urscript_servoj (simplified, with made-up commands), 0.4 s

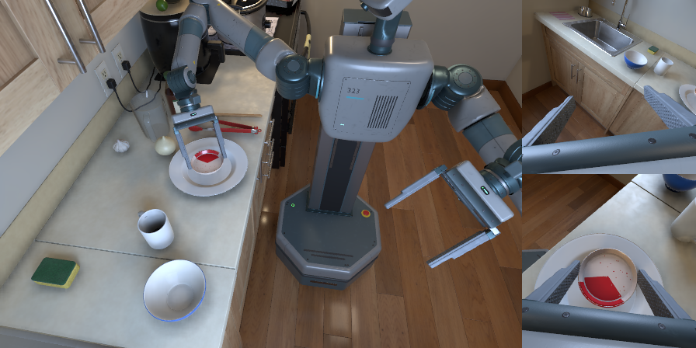R joints 68 133 -81 138 -63 43 -39, 282 -493 73, 50 32 -81, 54 -84 1, 107. L joints 62 33 -29 128 -104 82 41, 573 49 244, 43 -75 -50, -68 -63 36, 128. Torso joints 666. Camera 940 -197 819, -64 -11 -76, -15 99 -2
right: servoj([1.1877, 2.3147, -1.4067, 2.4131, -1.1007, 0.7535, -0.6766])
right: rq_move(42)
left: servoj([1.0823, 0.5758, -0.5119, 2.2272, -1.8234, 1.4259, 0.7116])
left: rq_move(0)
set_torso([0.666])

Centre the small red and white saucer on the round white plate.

right: servoj([1.2189, 2.3575, -1.4585, 2.3980, -1.0643, 0.7928, -0.7782])
right: rq_move(62)
left: servoj([1.0822, 0.5752, -0.5129, 2.2260, -1.8249, 1.4261, 0.7113])
